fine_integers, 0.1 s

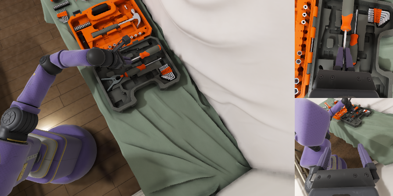R 273 -95 305, 3 93 -38, 100 -4 -1, 68. L 403 523 68, 47 46 -75, 69 -72 0, 5. Camera 559 186 772, -5 27 -96, 97 26 3
27285,-9474,30542,-15238,-14584,-10196,6800,40275,52349,6820,-25228,-10124,-9461,482

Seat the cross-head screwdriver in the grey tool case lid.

27270,-9452,30540,-15227,-14584,-10210,6800,40233,52364,4724,-25241,-10038,-9533,0
